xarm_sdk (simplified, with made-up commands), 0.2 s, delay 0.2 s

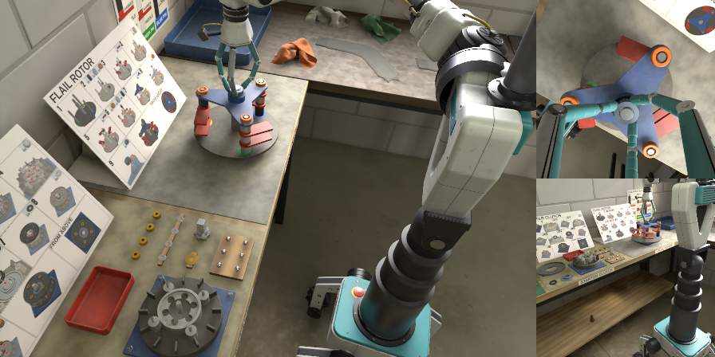R 575 -196 978, -1 0 -100, 15 -99 0, 29, tips 0 -19 197, 21 1 198, -10 19 198. Base. Camera 234 672 1624, 18 -66 -73, -95 -31 5
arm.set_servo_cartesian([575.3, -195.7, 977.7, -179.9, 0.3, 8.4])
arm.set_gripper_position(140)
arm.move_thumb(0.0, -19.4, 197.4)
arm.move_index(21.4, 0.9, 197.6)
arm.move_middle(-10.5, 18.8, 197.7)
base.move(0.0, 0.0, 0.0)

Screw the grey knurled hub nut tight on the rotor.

arm.set_servo_cartesian([574.9, -195.8, 978.4, -180.0, 0.3, -13.2])
arm.set_gripper_position(131)
arm.move_thumb(1.0, 5.6, 188.4)
arm.move_index(-24.7, 9.3, 181.6)
arm.move_middle(6.6, -27.0, 179.6)
base.move(0.1, 0.0, 0.0)
